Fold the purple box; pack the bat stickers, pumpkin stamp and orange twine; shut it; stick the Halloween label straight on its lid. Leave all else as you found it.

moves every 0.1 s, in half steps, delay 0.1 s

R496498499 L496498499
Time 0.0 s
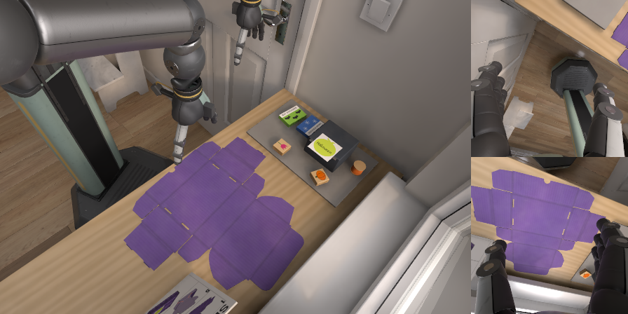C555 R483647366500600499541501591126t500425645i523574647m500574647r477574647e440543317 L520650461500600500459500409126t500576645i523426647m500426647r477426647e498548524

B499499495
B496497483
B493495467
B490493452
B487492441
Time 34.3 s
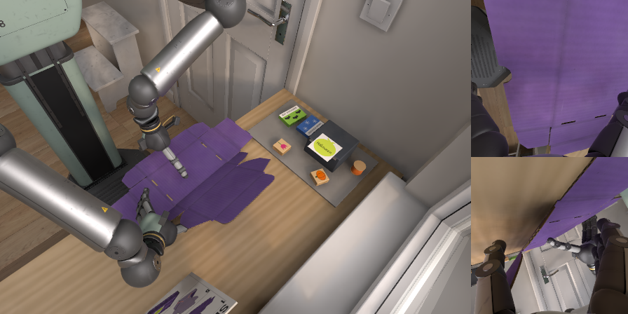C555 R465691337507560579409472529126t500424645i523574647m500574647r477574647e398605328 L457706384518597481568474431126t500602625i523398629m500397628r477398629e500599429

L501528498489500490500
L500524500494500494500
L499522502
L498522499
R494494504 L497522501
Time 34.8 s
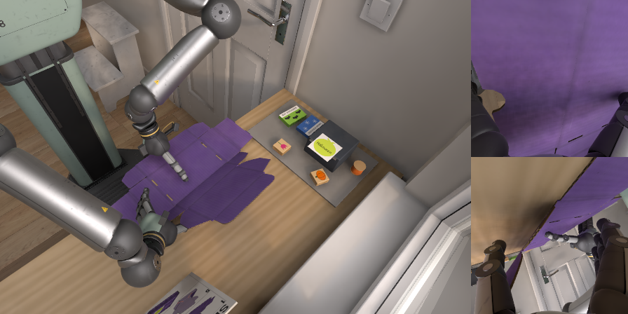C555 R465691337507560579409472529126t500424645i523574647m500574647r477574647e398605328 L458713383526593473565462434126t500603624i523398629m500397628r477398629e498606429

R489476513 L497520503
R482458522 Lt500498502
R471452531 Lt500497502
R460458538
R457470543 Lt500496503
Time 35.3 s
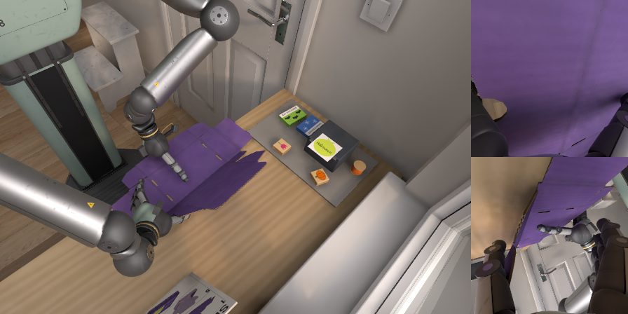C555 R461684342507560579409472529126t500424645i523574647m500574647r477574647e392596318 L458715383529591470564458436126t500605623i523398629m500397628r477398629e497607429

R454484546 Lt500496503
R454500546t500502501 Lt500495503
R455514547
R459526543t500504502 Lt500495503
R463534536t500505503 Lt500495503
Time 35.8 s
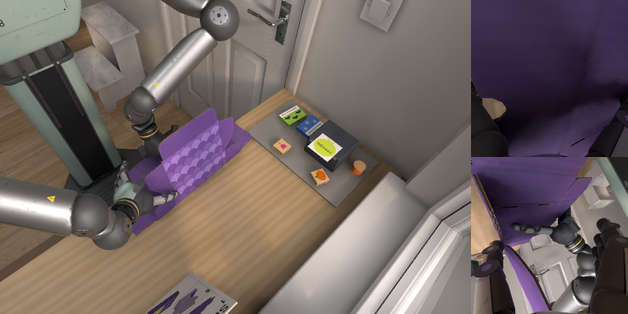C555 R449682353507561579409473530126t500421643i523574647m500574647r477574647e377594307 L458715383529591470564458436126t500604624i523398629m500397628r477397628e498607429

R472534529 Lt500495503m500501500
R481528521t500505503
R485522514t500506503 Lt500495503
Rt500508503
Rt500510504 Lt500494504m500497498r500501500
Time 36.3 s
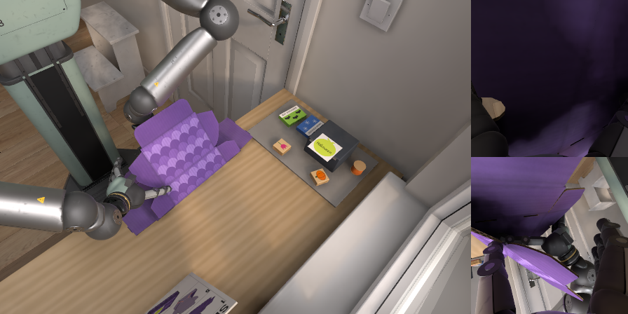C555 R444687359510561579408475530126t500419643i523574647m500574647r477574647e371598305 L458715382530591470564458436126t500603624i523398629m500401630r477397628e498607429

R493514508t500511504 Lm500496497
Rt500512505 Lm500496497
Rt500512505
Rt500513505 Lm500498498r500497497
Rt500514505 Lr500496497
Rt500515506 Lr500495496
Lr500494496
Rt500515506 Lt500493504
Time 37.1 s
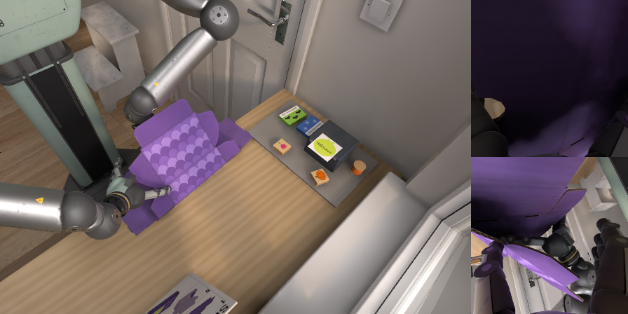C555 R444688359510561578408476531126t500421643i523574647m500574647r477574647e371598305 L458715383530591470564458436126t500603624i523398629m500398629r477399630e498607429

Rt500516506 Lt500493505r500497498
Lr500501500
Rt500517506
hold
Rt500518506 Lr500501500
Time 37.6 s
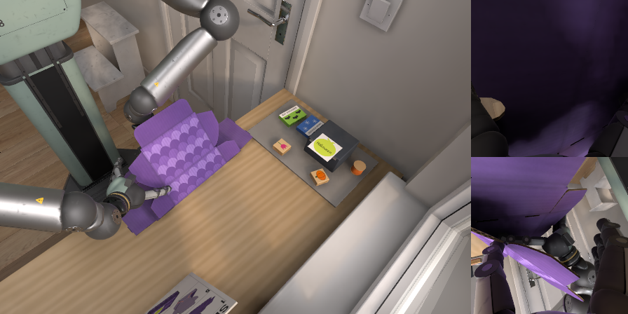C555 R444688359511561578408476531126t500422644i523574647m500574647r477574647e371598305 L458715382529591470564458436126t500603624i523398629m500398629r477397628e498607429

hold
Rt500518507 Lt500492505
Rt500518507
Rt500519507 Lr500496497
L496514505m500497498r500495496
Lt500492506r500495496
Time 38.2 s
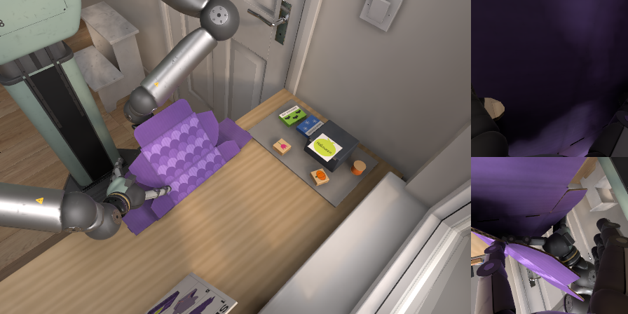C555 R444687359511561578408476531126t500423645i523574647m500574647r477574647e371598305 L458715382530591470564458436126t500603624i523398629m500398629r477399629e498607429

Rt500519506
Lm500501501
Lm500502501
Rt500519506 Lm500503502
Lt500491506
Rt500519506 Lm500501500r500499499
hold
Lr500500499
Lt500491507
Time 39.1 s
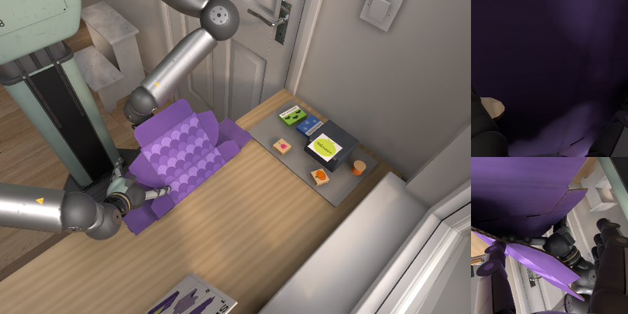C555 R445687359511561578408476531126t500424645i523574647m500574647r477574647e371598305 L458715382529591470564458436126t500603624i523398629m500401631r477397628e498607429

Lm500496497r500499499
Rt500520506 Lm500495496
Lt500490507m500495496
hold
Lm500497497r500498498
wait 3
Lm500496497
Lt500489508
Lm500497497
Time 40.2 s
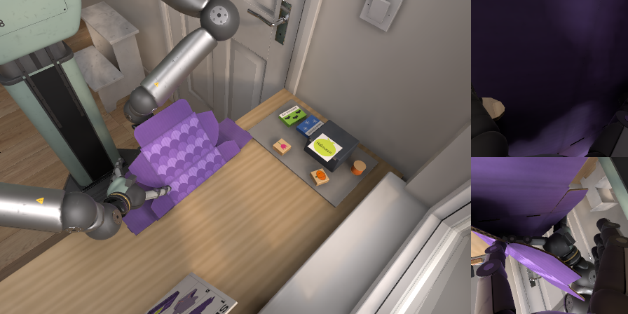C555 R445688358511561578408476531126t500424645i523574647m500574647r477574647e371598305 L458715383530591470564458436126t500603624i523398629m500396627r477398629e498607429

Rt500519505
Lm500501500
Lm500499499
hold
hold
Rt500519506
hold
Lt500488509
Rt500520507
Lm500499499
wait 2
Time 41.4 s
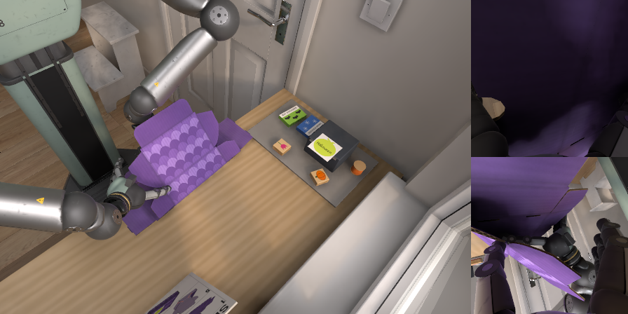C555 R444688359511561578408476531126t500424645i523574647m500574647r477574647e371598305 L458715383529591470564458436126t500603624i523398629m500397628r477398629e498607429

hold
Lt500487509m500500499
hold
Lm500499499
Lr500497497
Lm500496496
Lm500497497
Lt500487509m500497497
Lm500495496
hold
Rt500520506 Lm500495496
Lt500486510
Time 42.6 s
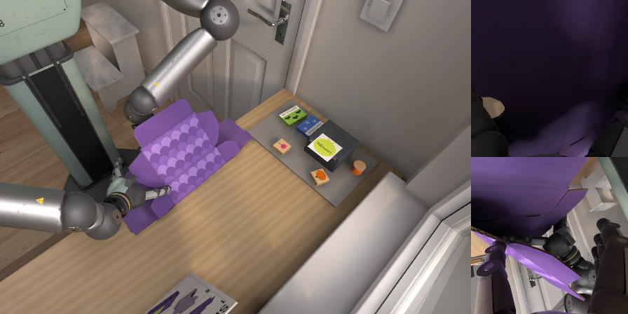C555 R445687359511561578408476531126t500424645i523574647m500574647r477574647e371598305 L458715383529591469564458436126t500603624i523398629m500397628r477398629e498607429

Lm500498498
hold
Lm500501500
hold
Lm500500499
hold
Lm500496497
Lm500495496r500496497
Lm500495496
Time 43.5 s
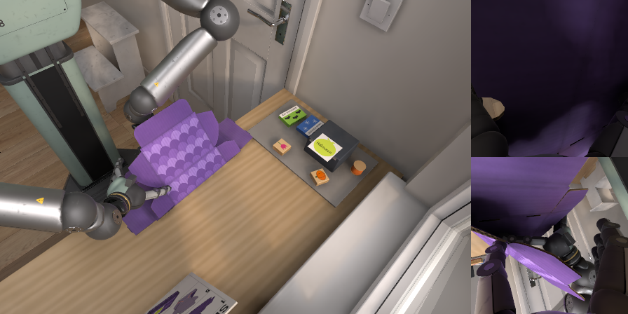C555 R445688358511561578408476531126t500425645i523574647m500574647r477574647e371598305 L458715383530591469564458436126t500603624i523398629m500400630r477398629e498607429

Rt500519506
Lt500485510r500501500
Rt500519505 Lr500502501
Lt500485511r500503502
Lm500499499
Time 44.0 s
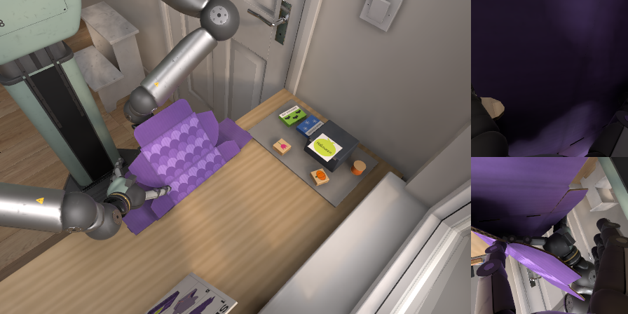C555 R445688359511561578408476531126t500425645i523574647m500574647r477574647e371598305 L458715383530591469564458436126t500603624i523398629m500397628r477398628e498607429

hold
Rt500519506
hold
Lm500500499
R489510509 Lr500497498
R498498499 Lm500499499r500497497
R510484489 Lt500484511
R519476479
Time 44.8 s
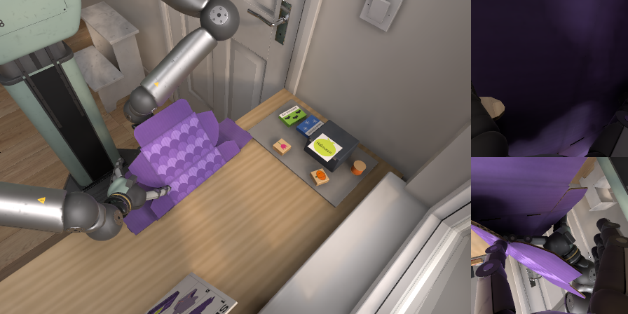C555 R445686358509561579408475530126t500428646i523574647m500574647r477574647e372598305 L458715383529591469564458436126t500603624i523398629m500399630r477397628e498607429

R528478473t500511504 Lr500498498
R534484467t500504502 Lm500498498
R537488464t500493498
R535496465t500486495 Lr500497497
R534502467t500485495 Lr500497497
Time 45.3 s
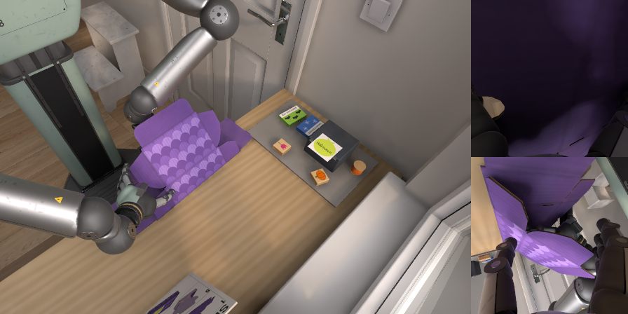C555 R453682350507560580409472529118t500438650i523574647m500574647r477577645e381594309 L458715382529591470564458436126t500603624i523398629m500398629r477398629e498607429

R523504476t500489496r500494503 Lt500484512
Rr500494503 Lr500496497
Rr500498501 Lr500496496
R497498501t500498499 Lt500483512r500496497
Lr500498498
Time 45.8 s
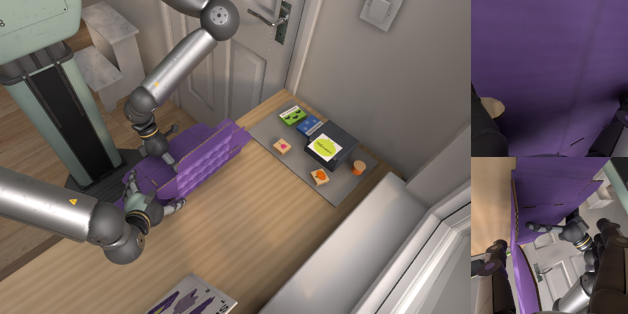C555 R457682346506560579409472529126t500425646i523574647m500574647r477574647e387594313 L458715383530591470564458436126t500603624i523398629m500398629r477397628e498607429

hold
R498500499
R478498478 L493496508513500511500r500500499
R447496449 L487472513516500516500r500500499e508470494
R427494432 L485452514518502516500t500484511r500500499e512458495
R422494435 L485444514517502514500t500489507i500501500m500501500r500501500e511458497
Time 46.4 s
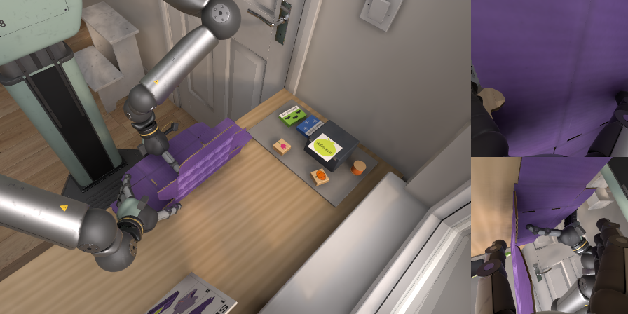C555 R452682340507561579409472529126t500425645i523574647m500574647r477574647e383592310 L457712384526593473566463435126t500598628i523398629m500398629r477399629e498605429

R424500469496508494500 L494446513513494513500t500504498i500503502m500503502r500501500
R425512518487516487500e364522447 L505458512510488509500i500501501m500501501r500501501
R428518554482522484500e335550457 L510464509508484507500t500508495i500503502m500503502r500501501
R435520576479526481500e332566481 L510470508506484506500
R441524586478528478500e346560501 L512472508504484506500t500500501i500503501m500503501r500503501
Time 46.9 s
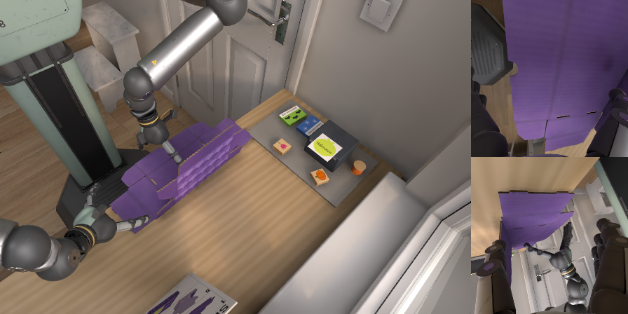C555 R432684337519565573410481540126t500424645i523574647m500574647r477574647e352595298 L456699387518597484573476436126t500595631i523400630m500400630r477402632e501595429

R439528596475532475500e361544514 L515470507504484508500i500505502m500505502r500504502
R435532609473536474500 L516470509506482508500t500497502i500502501m500501501r500501501
R434530613475536473500 L516468509506482506500t500499501m500501500r500501500
R433530611477534474500 L516470509506484506500t500496503i500503502m500503502r500504502
R443526593478530476500 L515474505504486506500t500496503i500505504m500505503
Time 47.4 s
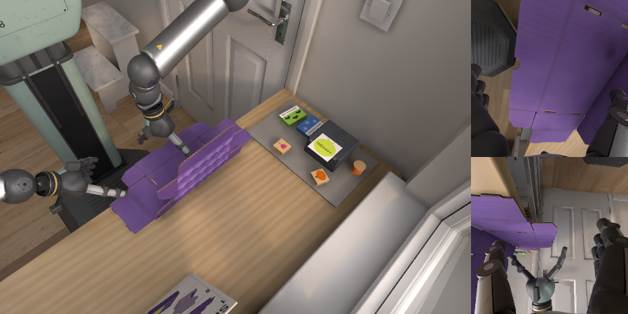C555 R416692363553571545426513566126t500424645i523574647m500574647r477574647e315608302 L460691389513599491584484448126t500594632i523406633m500405633r477405633e504589434

R450524583482528479500 L515480505504486506500t500495504m500505504r500505504e506478513
R457522566484522484500 L520484504503482505500t500495504i500504503m500505504r500505504e505476512
R473514538490512492500 L532486500498464506500i500506504m500505504e507484525
R491506514 L542488495494446504500t500495504i500507505m500506504r500506504e512490535
L551494491494438504500t500495504i500506504m500506504r500505504e511496537
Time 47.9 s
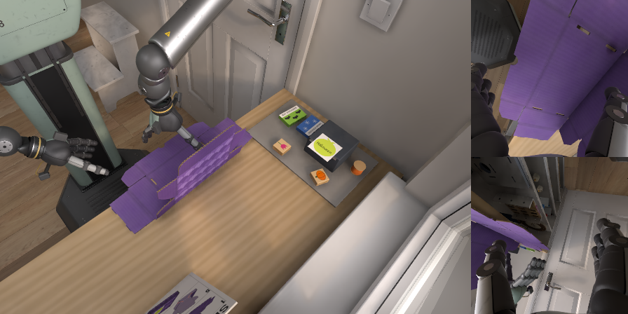C555 R404697381571567521445534576126t500424645i523574647m500574647r477574647e301622315 L466686389509599495593490466126t500589636i523412638m500412638r477412638e506583439

L556496491494436504500t500492504i500504502m500505502r500504502e509500537
L556496491492434504500t500496502i500502501m500501500r500501500e508498534
L553494492492434504500t500495503i500504503m500503502r500503502
L554494490492436504500i500504503r500503503
L556496491494436506500t500497502i500505503m500505503r500506504
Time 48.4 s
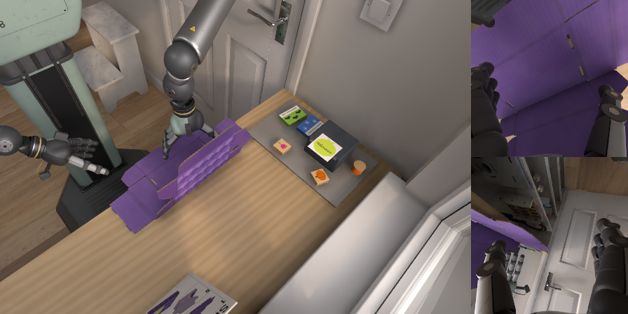C555 R404697381571567521445534576126t500424645i523574647m500574647r477574647e301623315 L480684387508600494596494526126t500582641i523418642m500418641r477417641e508583448

L556496491494436506500t500495503i500506503m500504503
L547496492492444504500m500505502r500507503
L527496496496468501500t500496502m500504503
Lt500496501i500504501m500503501
Lt500501499i500501500m500499499r500499499
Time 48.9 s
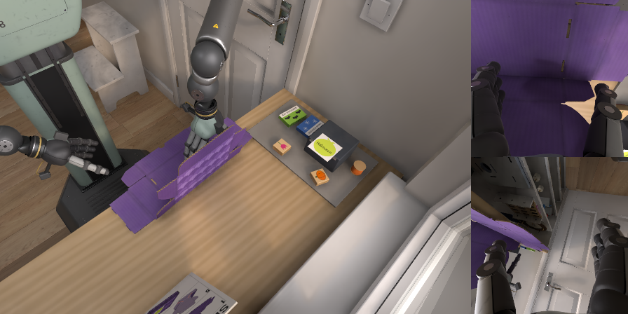C555 R404697382571567521445534576126t500424645i523574647m500574647r477574647e301623315 L493683384507599492572500570126t500578644i523425646m500424645r477424645e509584454

Lt500499501m500502501r500501501
Lt500493503i500503502m500505503r500505503
Lt500499501i500499500m500502501r500501501
hold
hold
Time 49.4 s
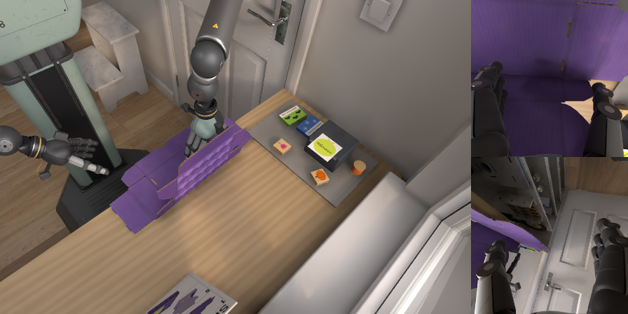C555 R404697382571567521445534576126t500424645i523574647m500574647r477574647e301623315 L493683384507599492572500570126t500573646i523427647m500427647r477428647e509584454

R515520532 L501528504500498500500
R533544561e554568528 L502558507m500499500
R541554574e565580538 L501562509501498498500
R539548567498498499500e558568540 L502546507
R543542550e557554533 L498536506
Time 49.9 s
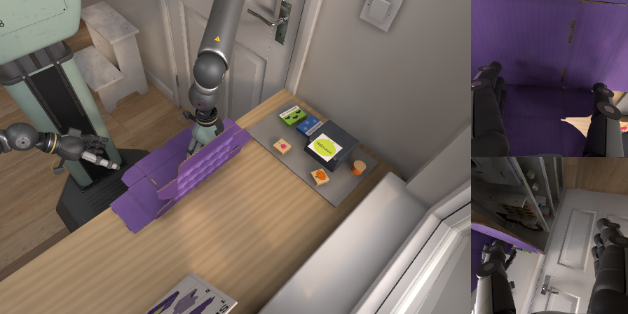C555 R410705392571567521445534576126t500424645i523574647m500574647r477574647e310635320 L494693385508599493571500571126t500576645i523426646m500426646r477426646e508589453

R550532527 L499524502
R559524505 L497522501
R558512489 L497522501
R537484489 L497522501i500502501
R516452490
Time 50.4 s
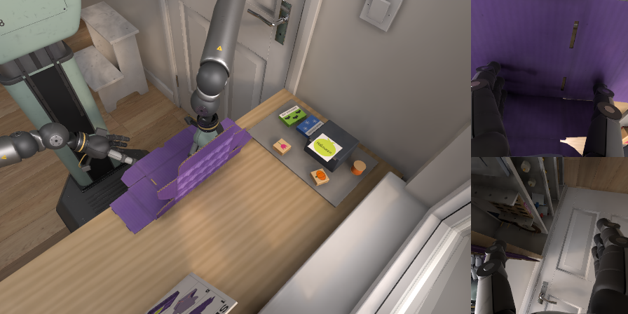C555 R424714398571567521444535575126t500426646i523574647m500574647r477574647e324644326 L494699385507599491571502571126t500577645i523424645m500426646r477426646e508592453

R508438490502498501500t500498499 Lt500499500
R513434487504498501500 L497520503
R519438481511494506500t500496498 Li500503502
R524440472515490511500t500495498 Lt500498501
R527450462518488514500t500494497e541438444 Lt500497501
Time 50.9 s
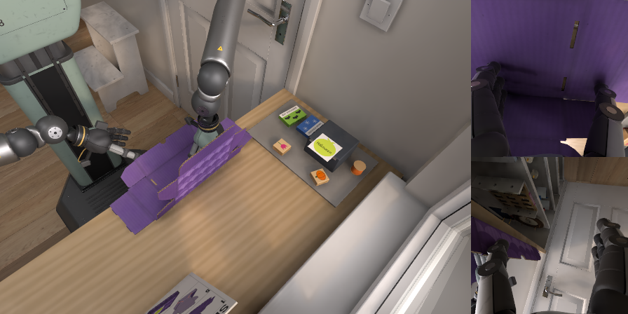C555 R428700395569567526442530576126t500428646i523574647m500574647r477574647e326638319 L494699385506599491571502571126t500577644i523424646m500426646r477426646e508592453

R533460458520488515500t500492497e546438450 Li500504502
R537478451520488515500t500491496
R538490449520488515500t500490496 Lt500496502
R531502457515490511500t500490495 Li500505502
R523512469506496506500t500489495
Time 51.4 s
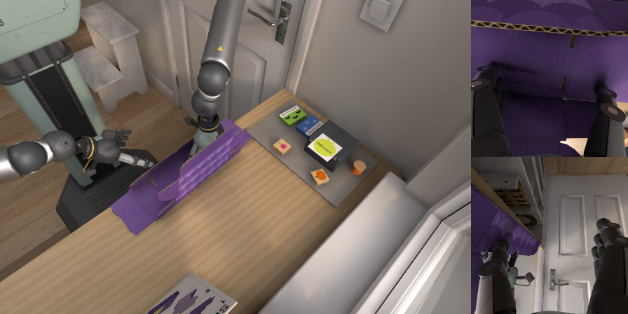C555 R436692385556569545432507573126t500428647i523574647m500574647r477574647e336624308 L494699385506599491570502571126t500577644i523424646m500426646r477426646e508592453

R511512485t500490495
R505506491 Lt500495502i500506502
R505506491501500503500t500490495 Lt500495503
Li500506503
Rt500489495 Lt500494503
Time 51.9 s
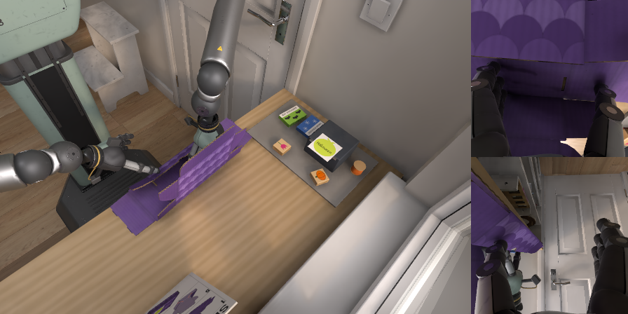C555 R438693382553569549430504571126t500426645i523574647m500574647r477574647e338623307 L494699385506599491570502571126t500577644i523424646m500426646r477426646e508592453

Li500507503
R505514491
R508520490
Rt500490495 Lt500494502
Li500508503
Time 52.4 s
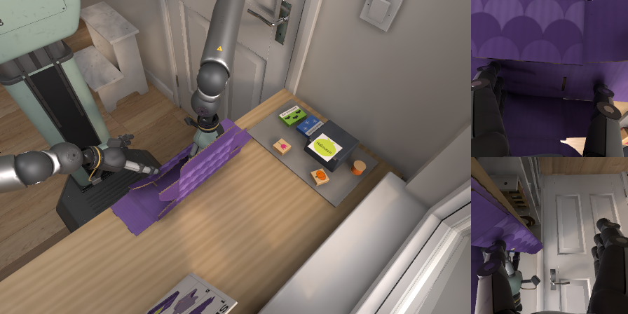C555 R438694382554569549430504571126t500424645i523574647m500574647r477574647e338624308 L494698385507599491570502572126t500577645i523424646m500426646r477426646e508592453

hold
hold
Li500509503
hold
Li500510504
Rt500491495 Lt500493503
hold
hold
Li500511504
Lt500492503
hold
hold
Li500512504
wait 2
Li500513505
Lt500491503
hold
Li500514505
hold
Lt500491504
Rt500491496 Li500515505
hold
Lt500490504
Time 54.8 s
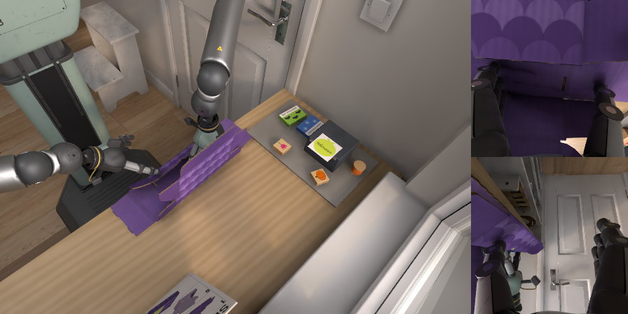C555 R439694382554569548430505571126t500424645i523574647m500574647r477574647e338624308 L494698385506599491570502572126t500577644i523425646m500426646r477426646e508592453

Li500515505
hold
Li500516505
hold
hold
Li500516505
Rt500491495 Lt500489504
Li500517505
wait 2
R505514491
hold
Li500518505
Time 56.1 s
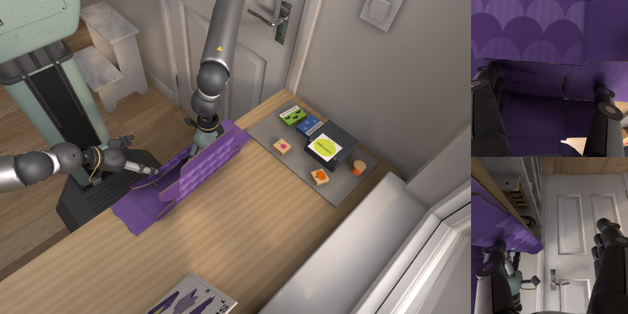C555 R439694382554569548430505571126t500424645i523574647m500574647r477574647e338624308 L494698385506599491570502572126t500576645i523425646m500426646r477426646e508592453

Lt500489504
Li500518506
hold
hold
Rt500492496 Li500519506
Lt500488504
hold
hold
R505512491 Li500520506
hold
hold
hold
hold
Lt500489504i500521506
hold
Rt500492496
hold
Li500521506
hold
hold
hold
hold
Li500522506
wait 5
Rt500492497
hold
hold
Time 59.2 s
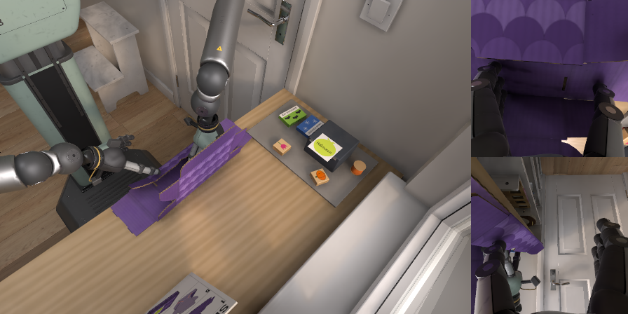C555 R439694381554569548430505571126t500424645i523574647m500574647r477574647e338624308 L494698385506599491570502572126t500576645i523426646m500426646r477426646e508592453

R505512491503502505500
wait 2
Rt500492495
Li500522507
L498522508
R505512491
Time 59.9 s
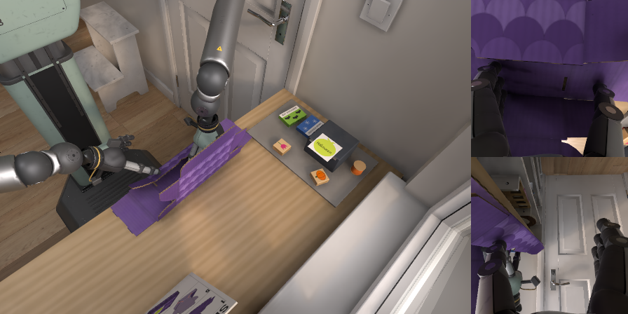C555 R439694381555569548430506571126t500424645i523574647m500574647r477574647e338624308 L494698385506599491570502572126t500576645i523426646m500426646r477426646e508592453

hold
Lt500490504
R499502496 Li500522506
R489482503
R474472515
R460480533t500495498
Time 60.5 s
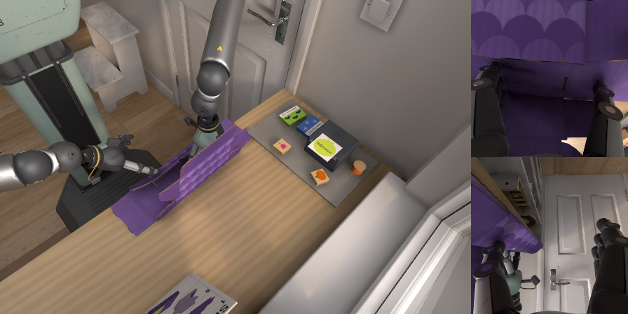C555 R438692382554569548430505572126t500422643i523574647m500574647r477574647e337623307 L494698385506599491570502571126t500576645i523426647m500426646r477426646e508592453

R455496536498500506500t500498499 Li500522505
R457510524492500510500t500501501
R457516503485498520500t500504502
R459518478475498532500t500506503
R462516460467498538500e583460483
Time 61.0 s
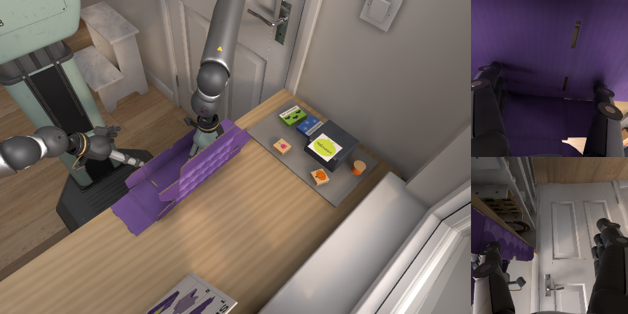C555 R426692387548576544430503571126t500418642i523574647m500574647r477574647e335623307 L494698384506599491570502571126t500576645i523426646m500426646r477426646e508592453

R466518455464498539500t500504502
R484514453471498532500
R514508450483498520500
R540504456493500508500 Li500521506
R559502467497500503500 Lt500489504
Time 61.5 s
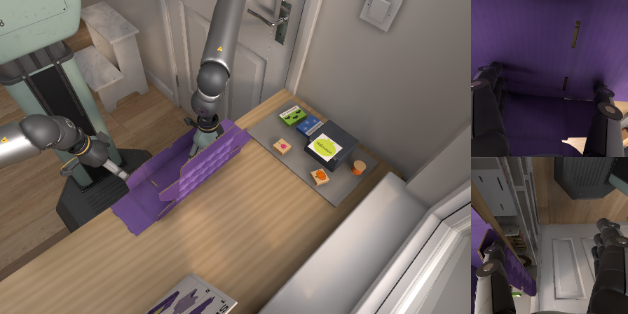C555 R421695375523594523428501570126t500424645i523574647m500574647r477574647e354614305 L494698384506599491570502571126t500576645i523426646m500426646r477426646e508592453

R570500485499498502500
R572498506503498503500
R565496527508496509500
R553490545513494513500
R535486560514494515500
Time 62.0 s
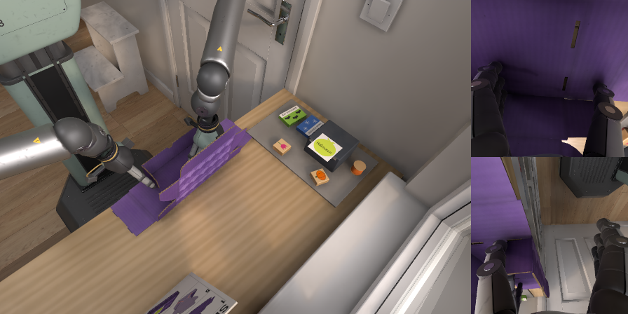C555 R437696373518595525427496569126t500425645i523574647m500574647r477574647e369613309 L494698384506599491570502571126t500576645i523426646m500426646r477426646e508592453

R510488566514492515500
R499490554511494512500t500499500
R498496527
R496500486497502495500
R491502444486506485500t500501500
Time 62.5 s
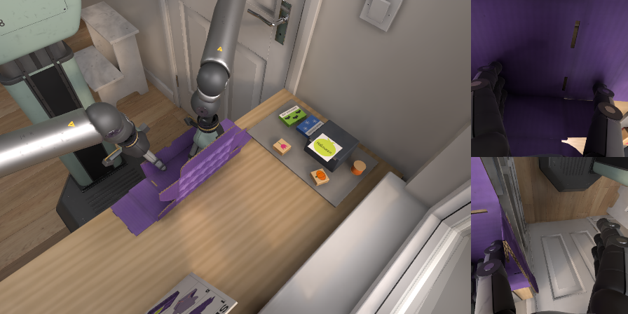C555 R442693386507593535426481564126t500423644i523574647m500574647r477574647e381613316 L494698385506599492570502571126t500576645i523426646m500426646r477426646e508592453

R481504416481508481500
R468506412485508482500t500501500e422486454
R465506409489506488500
R473502403 Lt500490504i500522507
R494500403
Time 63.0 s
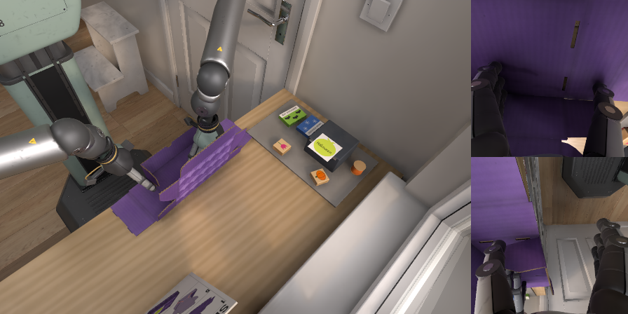C555 R436694366521595523428500570126t500424645i523574647m500574647r477574647e364610306 L494698385506599492570502571126t500576645i523426646m500426646r477426646e508592453

R515502408
R535502423
R555504442
R555506480
R536506524
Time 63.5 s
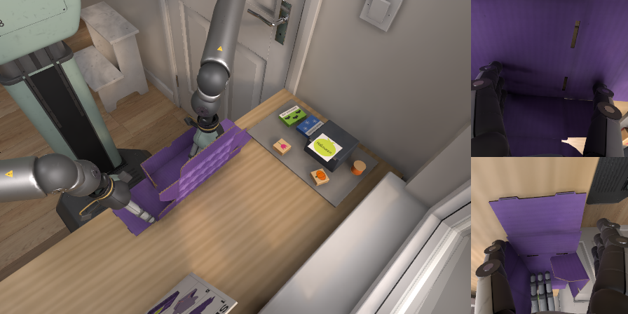C555 R441695343521595522428500570126t500424645i523574647m500574647r477574647e360606303 L494698384506599491570502571126t500576645i523426647m500426646r477426646e508592453

R507504555 Lt500490503i500521505
R481502565499500497500
R473502565t500501501
R482504568
R502506566498500499500t500502501e530510516
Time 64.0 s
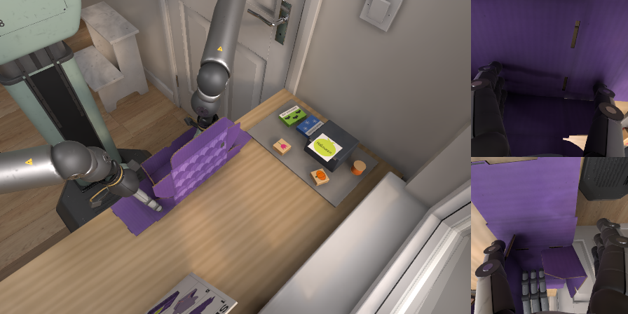C555 R443696355522595522429501570126t500423644i523574647m500574647r477574647e364610306 L494698384506599491570502571126t500576645i523426646m500426646r477426646e508592453

R521508566496502494500
R536510556490504491500t500503501
R549512543487506487500
R561514526486506485500 Lt500490504
R566514511486506485500
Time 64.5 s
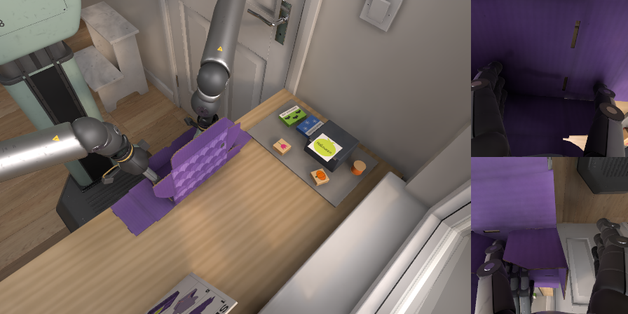C555 R450698371529595515431510572126t500425645i523574647m500574647r477574647e374614312 L494698384506599491570502571126t500576644i523426646m500426646r477426646e508592453

R552510502490504491500
R523504499 Li500521506
R504502499499500497500t500499500
Rt500499499
Rt500498499
